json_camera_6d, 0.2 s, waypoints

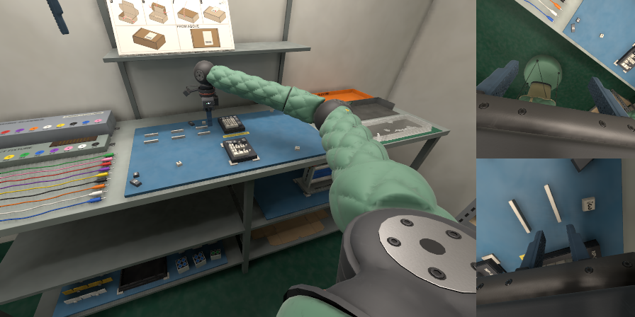R -130 -169 908, 0 80 60, -18 -59 79, 34. L -350 -206 314, 0 80 60, 77 -38 51, 110. Base. Camera 461, 0 -80 -60
{"right": {"position": [-0.130, -0.169, 0.908], "rotation": [-0.983, 0.109, -0.148, -0.184, -0.587, 0.789], "gripper": 0.034}, "left": {"position": [-0.350, -0.206, 0.314], "rotation": [-0.636, -0.468, 0.614, 0.772, -0.381, 0.510], "gripper": 0.110}, "base": [0.000, 0.000, 0.000]}

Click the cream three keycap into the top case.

{"right": {"position": [-0.155, -0.188, 0.938], "rotation": [-0.975, 0.132, -0.181, -0.224, -0.587, 0.778], "gripper": 0.034}, "left": {"position": [-0.350, -0.206, 0.314], "rotation": [-0.636, -0.465, 0.616, 0.772, -0.379, 0.511], "gripper": 0.110}, "base": [-0.001, 0.000, 0.000]}
